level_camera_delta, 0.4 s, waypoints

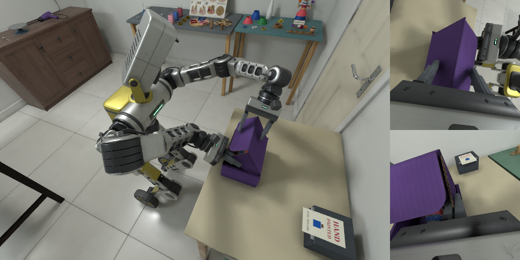R 135 583 330, 84 38 -39, -43 2 -90, 2. L 186 516 418, -33 85 -41, -90 -17 39, 74. Base. Camera 1502, -3 76 65, 100 5 0

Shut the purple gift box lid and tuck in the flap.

R500499500500500499502 L502505499503499504499 B500500500
